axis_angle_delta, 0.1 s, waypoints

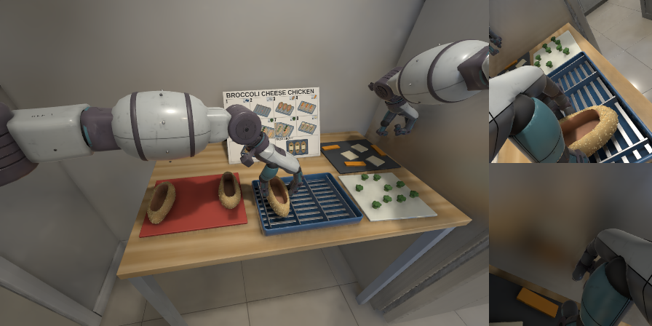R 841 -735 965, 0 -1 -100, -11 -99 1, 21, tips 24 30 133, 25 87 135, 8 54 93. L 621 -178 943, 0 1 -100, 1 100 1, 57, tips 21 -18 154, 30 -94 155, 6 -97 155. Base. Camera 232 -12 1369, 78 -11 -62, -14 -99 0

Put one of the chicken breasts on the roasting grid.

right position: 0.0 0.0 0.0; rotation: 0.25 -0.95 -0.20 0.5; gripper: 2.0; thumb: 0.0 0.0 0.0; index: -0.1 0.0 0.0; middle: 0.0 0.0 0.0
left position: 0.0 0.0 -2.4; rotation: 0.01 -0.23 0.97 0.5; gripper: 4.2; thumb: 0.1 -2.6 -0.4; index: 0.0 1.7 -0.3; middle: 0.1 1.1 -0.2
base: 0.0 0.0 0.0
